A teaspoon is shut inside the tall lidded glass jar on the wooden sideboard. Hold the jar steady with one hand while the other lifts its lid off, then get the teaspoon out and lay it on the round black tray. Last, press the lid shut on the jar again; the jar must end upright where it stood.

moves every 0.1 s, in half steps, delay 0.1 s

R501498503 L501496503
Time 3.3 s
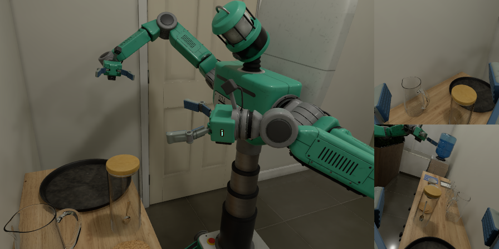C523 R434568525534507406407486465116e479525619 L496558397404507528526479594116e625584361

R506504496 L499500508
R511516485500502500500 L492506514499498497500
R518534469498504499500 L484514521496498494500
R524550456498506499500 L479520528495496491500
R528560447499508497500 L471526535496496489500
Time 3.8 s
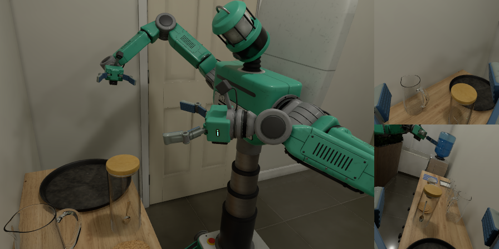C523 R437575518532506405406486468116e476527617 L493562400404511526523479595116e621580359

R533566440499512497500 L464532543495494487500
R535570437499514497500 L459536548494494484500
R532572438499514497500 L458536549492494483500
R532574438499514497500 L458538549492494483500
R532574438499516497500e460554467 L458538549492492483500
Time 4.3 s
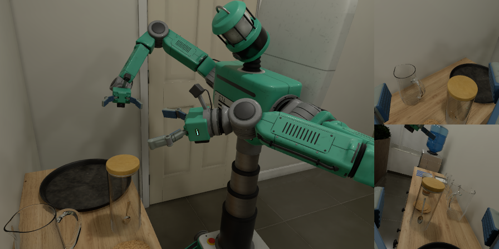C523 R445592502522505403403489477116e469535612 L483571411405525521517482597116e609568357

R529572439499516497500 L458540549492492483500
R529572439499518497500 L460540550492492483500
R527574438498520495500 L463540549493492482500
R527576440498520495500e465582452 L465540550491492481500
R527576440497520497500e469580441 L467544549489492480500
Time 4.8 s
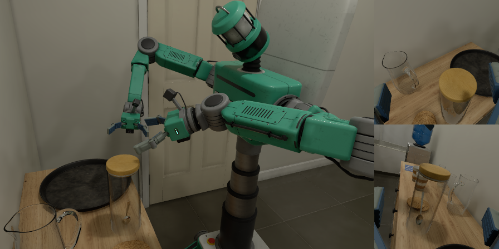C523 R452613484507503400401492493116e458553603 L472583423410541512507487599116e585552359

R525576439497522497500e475580428 L468546547490492478500
R525578439498526495500 L472544544490492478500
R522578440498526495500 L479540539490492478500
R518574445498526495500 L485536533491492481500
R516570450498526495500 L489530524494492484500
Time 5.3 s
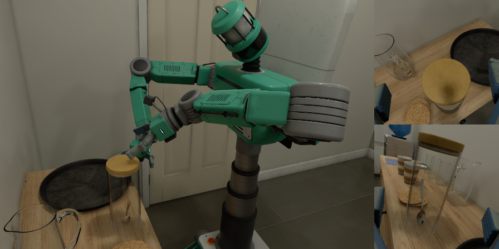C523 R458634467486501401401497513116e452574585 L464595435419559501498496600116e560541370

R511556459497524497500 L493520516495494487500
R508540473499518497500 L495512511495498491500
R504520486499512497500 L499504506498498495500
hold
R500498500 L501496503
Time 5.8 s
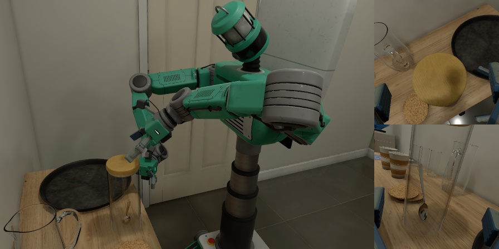C523 R460646459471500404404500529116e453590571 L462600438425566495493500600116e551537376

hold
hold
hold
L503496503
R502494505 L504494506
hold
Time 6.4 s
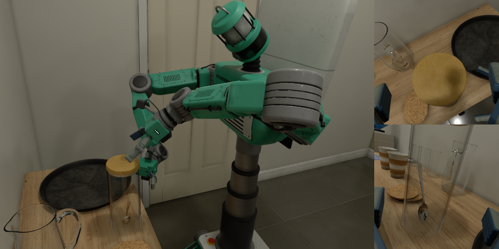C523 R460646459471500404404500529116e453590570 L462600438425566495493500600116e551537376

hold
hold
R501496487 L499506502
R502496470 L496516500
R501496454 L493524497499502502500
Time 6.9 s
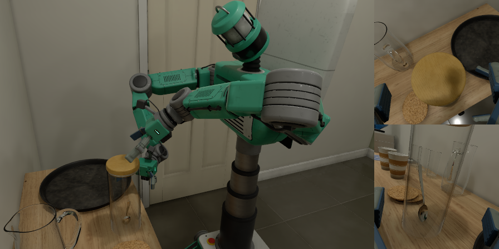C523 R460645456471500404404500529116e454590568 L461602438425566495494500600116e550538376

R497496446502500501500 L490526498
R494496445 L487526499
R491496446 L485526500
R488496449 L482526501
R487496450 L482524501
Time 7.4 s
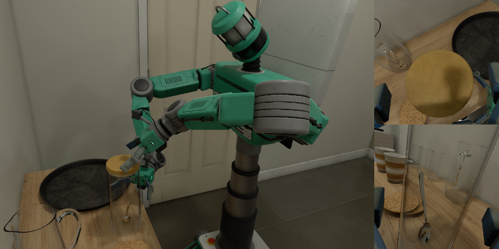C523 R458645441471500404404500529116e457591556 L457610437424565496494500600116e546543377

R487496459 L486518502
R491496470 L490512502
R498496486 L497506503
hold
hold
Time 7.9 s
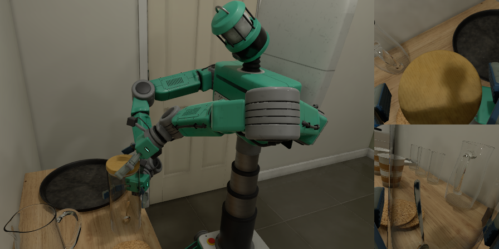C523 R455645433471501404404500529116e458592551 L455613437424565496494500600116e543545377

R500496504499500502460
R501496503499500502460
R501496503500500500460
hold
hold
R501496503500500500460
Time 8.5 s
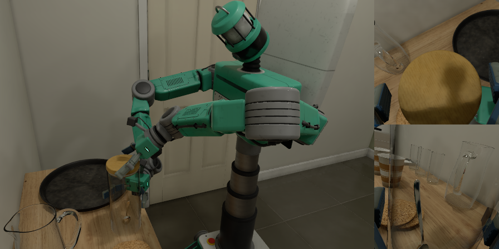C523 R455645434471500404404499529109e458592551 L455613437424565496494500600116e543545377

R501496503500500500490
R501496503500500500490
R501496503500500500490 L501496503500500500460
L501496503500500500460
L501496503500500500460
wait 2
L501498503498500499460
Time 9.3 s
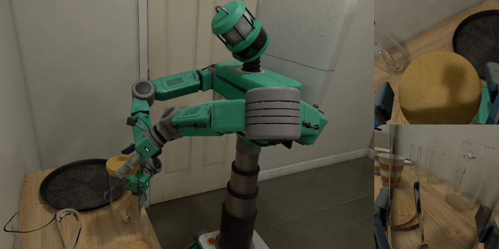C523 R455645434471500404404499529103e458592551 L455613437424565496494500600101e543545377

L501498503498500499490
L501498503498500499490
L501498503500500500490
hold
L501498503
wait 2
L501488503
L501478503
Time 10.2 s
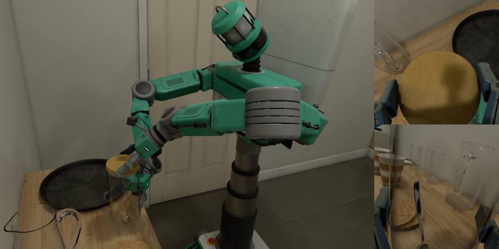C523 R455645433471500404404500529103e458592551 L455613437424565496495500600097e543545377

L501468503
L503462503e508488501
L504448500e516482498
L507438490
L517446462
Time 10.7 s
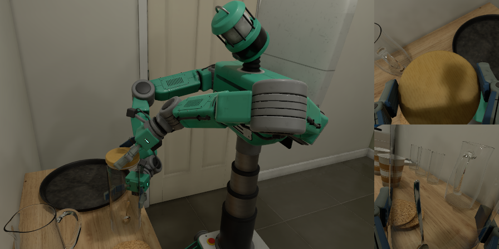C523 R455645433471500404404500529103e458592551 L455605436424565496494500600097e546541377

L528464432
R502486501 L534482414
R502474501 L534492414
R502456501 L531496424
R503446503 L528496436498498499500
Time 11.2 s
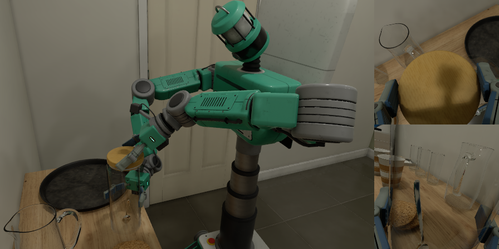C523 R455642433471501404404500529103e458589552 L462597416424565496495499600097e569543366

R502446505 L521494452
R500456504 L513496471
R501472503 L506496487
L503496499
hold
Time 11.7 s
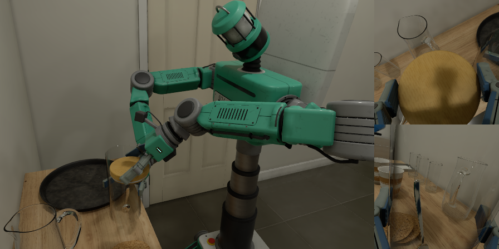C523 R455633433471501404404499529103e457583553 L466597406424565496494500600097e576545363

hold
hold
R500492504497502492500
R499490508497506483500
R498488514496510474500
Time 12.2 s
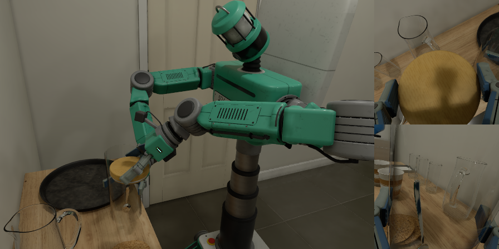C523 R455632434470501405405504530103e457583553 L466597406425565495494500600097e576545363

R496486520496512470500
R495488526497512466500
R492490534497512466500
R489492541498512464500
R489494545498512464500
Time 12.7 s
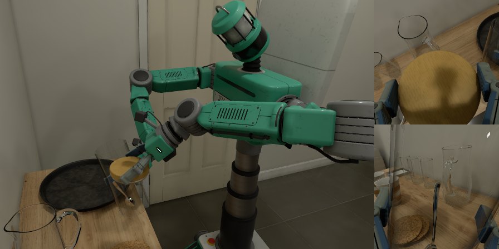C523 R453631440461509408414532540103e455582559 L466597406424565495494500600097e576545363

R487498549498512464500
R486502553500512465500
R487504555501510463500e495462531 Le497500501
R490508557503510464500e508386486
R488510558505510465500e525348454
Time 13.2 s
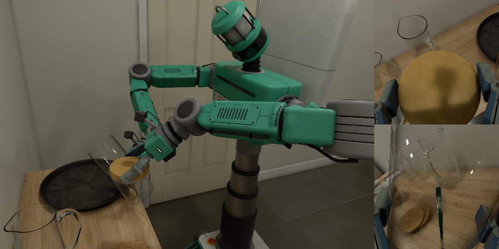C523 R450632454457523413435560548103e453578570 L465597406425565495494500600097e576545363

R480510559505510465500e530372463
R480514561505510463500e519422497
R482518560507510464500e507458525
R485520559507508464500e499484537
R487522555505506463500e499488537
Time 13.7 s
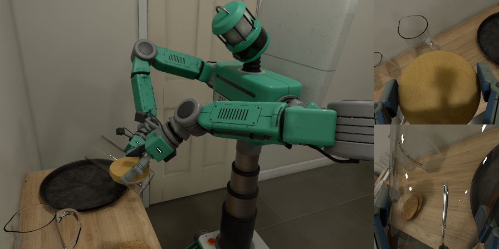C523 R445638470461543418466576556103e457551570 L466597406424565495494500600097e576545363

R489522550505506463500e501486527
R491526544507504464500e503488519
R493528536507504464500e501496513
R495532531507504464500e497508512
R498532525508502462500e493520516
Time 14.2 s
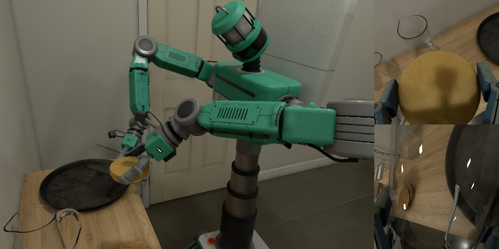C523 R442646480474557422493580560103e457549576 L466597406425565495494500600097e576545363

R498530519505500463500e488536527
R497520512502500466500e486550537
R494510508499502469500
R491500505497502472500
R491494505497500477500
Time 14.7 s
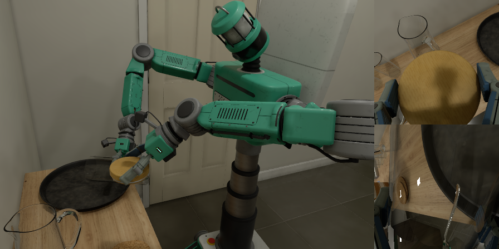C523 R441653483493564424519576562103e454558585 L466597406425565495494500600097e576545363

R491492505497500481500
R491492505496500485500
R494492504495500487500
R494490504497500488500
R494488504497500488500
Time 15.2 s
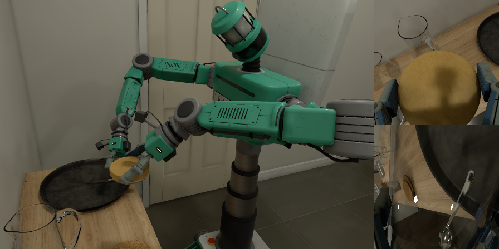C523 R438652484504562422531574560103e453573596 L466597406425565495494500600097e576545363

R494488504497500488500
R494486504497500488500
R494484504497500488500e504530511
R493484506498500486500e501534507
R493486506499500487500e503532508
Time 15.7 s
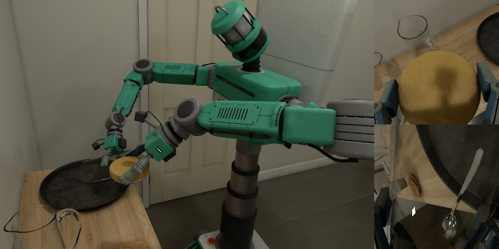C523 R436650484511560420539571559103e454578600 L466597406425565495494500600097e576545363

R492486503499500488500e501526503 Le495506498
R492486503497502488500
R494486504497500488500
R492484503498500490500
R496488505
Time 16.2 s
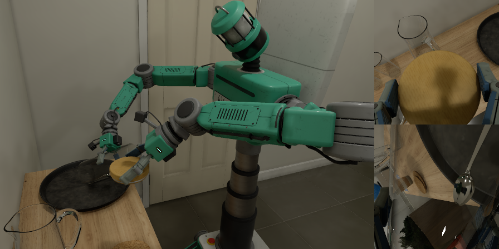C523 R433647484518556419547567557103e454584602 L466597406425565495494500600097e576546363

R501494503
hold
hold
hold
hold
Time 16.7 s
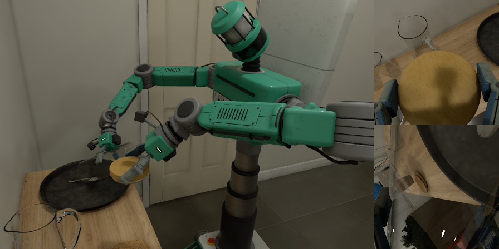C523 R433647485518556419548566557103e454585602 L466597406425565495494500600097e576546363

hold
hold
R520494500
R538494497
R555494494
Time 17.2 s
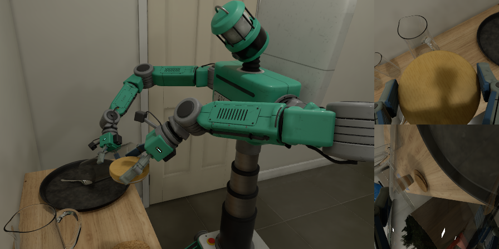C523 R437647484518556419548567557103e454584602 L465597406425565495494500600097e576546363

R567492492
R575492489
R576490487
R563490482500500511500
R545494476498502523500
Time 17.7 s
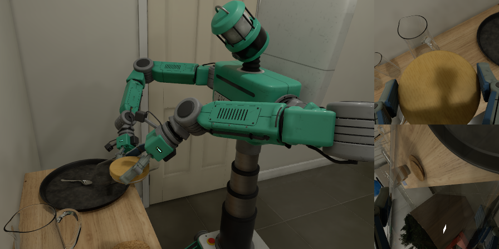C523 R453646481517556419548567557103e454577600 L466597406425565495494500600097e576546363

R524500471497502531500
R509504469496502533500
R500506470497502536500
R498508471497502536500
R499508469497502536500
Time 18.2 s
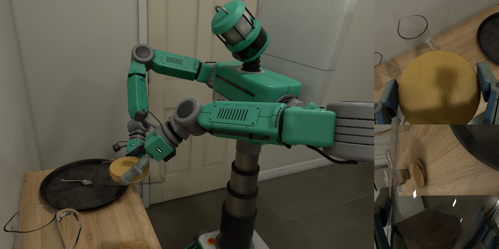C523 R457648472498556417526580554103e454559580 L465597406425565495494500600097e576546363

R499504469496502538500
R499492469496500538500
R499480467495500537500
R499470467495500537500
R499466467496500538500
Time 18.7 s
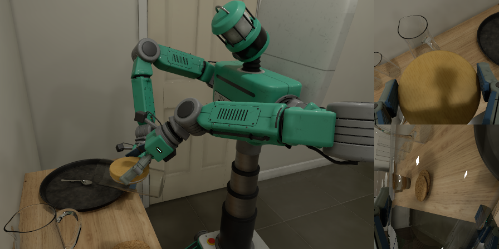C523 R456647463480549415497586551103e461548555 L466597406425565495494500600097e576546363

R499464467497498536500
R500464465497498536500
R500466465495496535500
R501468468495496535500
R500470470497496536500e527502459
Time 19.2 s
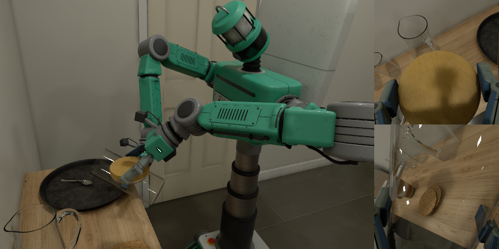C523 R455639453467537413467581548103e471542538 L466597406425565495494500600097e576546363

R500472470497494536500e515510472
R502474470497494536500e504518482
R501478474497494536500e497526488
R501480474497492536500e495526491
R502482475498492534500e495526491
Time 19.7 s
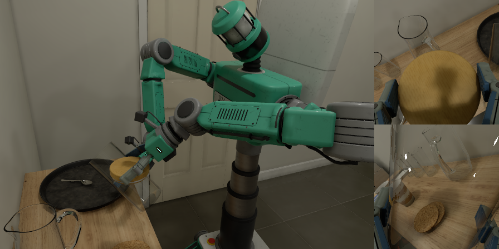C523 R455633444461523411438565544103e475544531 L466597406425565495494500600097e576546363

R502482477500492535500e492528494
R503486479500492535500e492528494
R501490483500492535500e492530494
R503492484502492536500e490530498
R502494486502490536500e487534501
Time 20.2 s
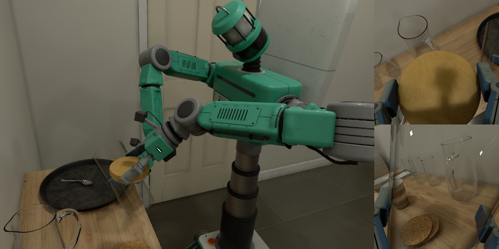C523 R455631437463509408415537538103e473552530 L466597406425565495494500600097e576546363

R503500488503490534500e487536501
R503508493503490534500e487542499
R502518495503490534500e487548499 L501496507
R502530496502492529500e487554501 L496496520
R503540499502494525500e485562504 L487496540
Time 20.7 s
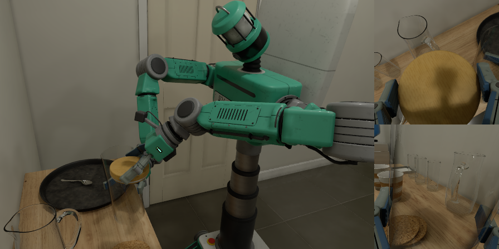C523 R455634434469502405405510531103e470560530 L465597407424565495494500600097e575545363

R501542503502496516500e482564512 L477496566
R500536504501498507500e481558518 L470496587
R502524505e486542516 L466498601
R502516505e491534511 L467504599
Re496520505 L475520581
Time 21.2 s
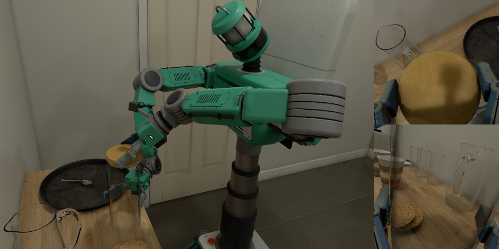C523 R455645433471500404404500529103e466574534 L458597427425566495494500600097e559539371

L484538556
R504498502 L494542528
L500534509
L503520503
hold
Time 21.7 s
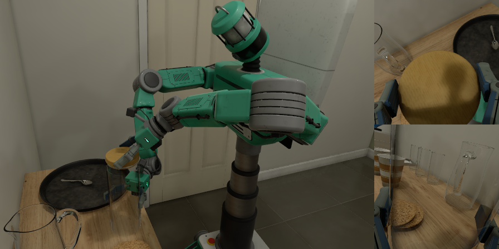C523 R455645433471500404404499529103e465576535 L455607437425565495494500600097e545541378

hold
hold
L502506501
L502516501
L502516501
L501512503
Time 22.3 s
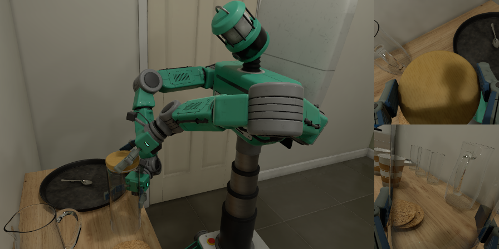C523 R455645433471500404404499529103e465576535 L455610437424565495494500600097e544543377

L501510503
L501508503
L501508503
L501508503
L501508503
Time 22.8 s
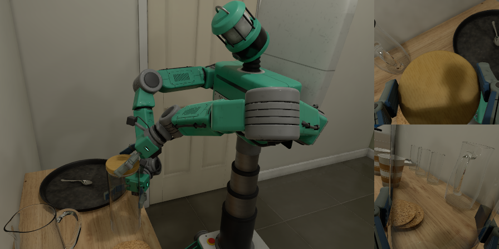C523 R455645433471500404404499529103e465576535 L454613437424565495494500600097e543545377

L502512501
L502512501
hold
hold
L501508503
R501498503500500500513 L501504503500500500519
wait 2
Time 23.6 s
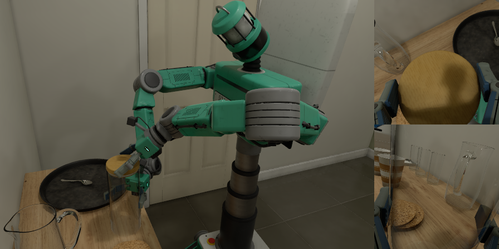C523 R455645433471500404404499529103e465576535 L455613437424565496494500600097e543546377

hold
hold
hold
R502496505 L505492502
R505496518 L514484502
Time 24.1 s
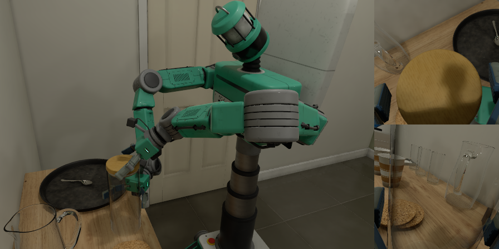C523 R455645433471500404404499529116e465576535 L454614437424565496494500600116e543546377

R510496531 L526472505
R514494548 L541458507
R519494561 L554446506
R520492568e484486530 L560440507
R520490568e488482527 L560438507
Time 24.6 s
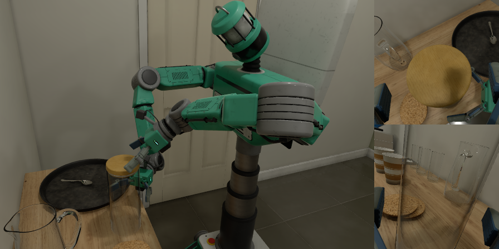C523 R458645443471500404404499529116e462574540 L463606437424565496494500600116e550541375

R521484566 L558440508
R521482566 L556446507
R518474563 L543454506
R516474557 L531468505
R513476545 L514484502
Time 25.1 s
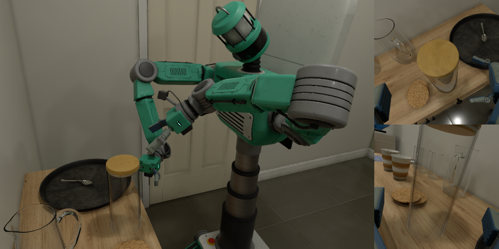C523 R463641460471500404404499529116e459567549 L477592438424565496494500600116e563534373

R509480530 L505494502
R504488515
hold
hold
hold
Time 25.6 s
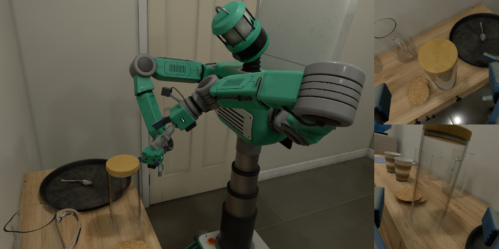C523 R465638467471500404404499529116e458564553 L479590438424565496494500600116e565533372

hold
hold
hold
hold
hold
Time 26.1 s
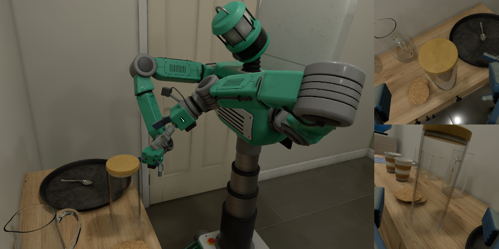C523 R465638467471500404404499529116e458564553 L479590438424565496494500600116e565533372

hold
hold
hold
hold
hold
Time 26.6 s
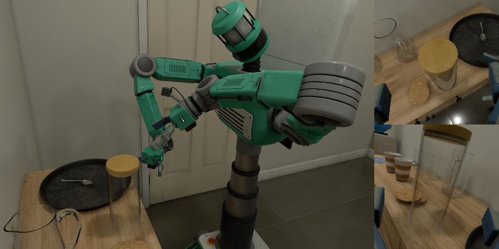C523 R465638467471500404404499529116e458564553 L479590438424565496494500600116e565533372

done
